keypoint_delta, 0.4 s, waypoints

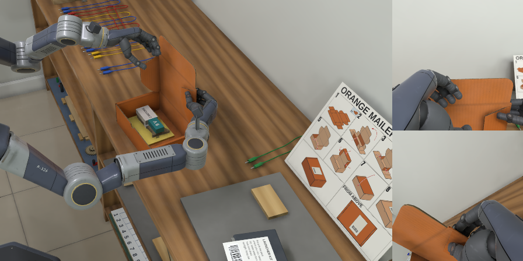R 24 921 1229, -52 0 85, 85 0 52, 1, tips 16 38 123, 22 54 125, 5 55 124, -13 57 120, -27 59 109. L -100 839 1283, 68 69 -25, -63 37 -69, 44, tips 15 -18 124, 21 -76 125, 4 -76 125, -12 -77 121, -28 -79 109. Base. Camera 1925, 3 65 76, 100 -4 0

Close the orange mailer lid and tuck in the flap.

R499500499505500504497500499t503532483i497481490m500488493r500499499l500498500 L533458464479535556488517550t500500500i500501500m500500500r500500500l500500500 B500500500
